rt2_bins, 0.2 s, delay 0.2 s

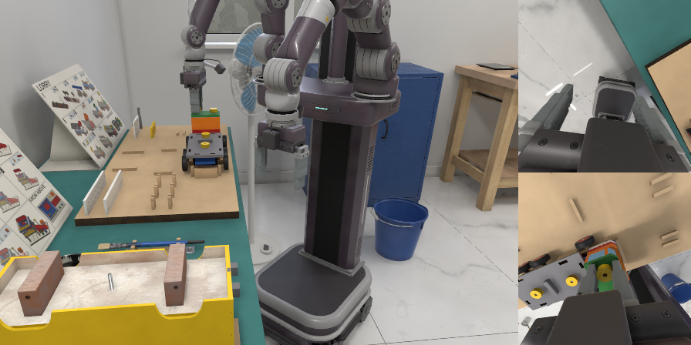R 309 -308 160, 0 -1 -100, -84 -54 0, 25. L 524 184 124, 0 0 -100, 0 -100 0, 94. Base. Camera 1187 648 483, -72 -57 -40, -62 78 1

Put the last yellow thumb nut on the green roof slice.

0 128 128 128 128 128 45 212 128 128 128 128 128 128 0 128 128 128
